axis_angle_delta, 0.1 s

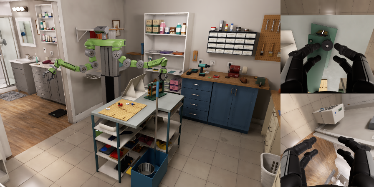R 547 -553 265, 56 -43 -70, 56 -43 71, 53, tips 19 -34 146, 18 35 146, -18 35 146, -18 -34 146. L 16 795 209, 0 0 -100, 29 96 0, 33, tips 19 24 147, 18 -25 147, -18 -24 146, -18 24 147. Base. Camera 2360 1094 896, -91 -23 -35, -25 97 1

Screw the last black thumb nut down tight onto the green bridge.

right position: 0.0 0.0 0.0; gripper: 5.3; thumb: 0.0 0.0 0.0; index: 0.0 0.0 0.0; middle: 0.0 0.0 0.0; ring: 0.0 0.0 0.0
left position: 0.1 1.0 0.0; rotation: 0.01 0.01 1.00 30.5; thumb: 0.0 0.0 0.0; index: 0.0 0.0 0.0; middle: 0.0 0.0 0.0; ring: 0.0 0.0 0.0
base: 0.0 0.0 0.0
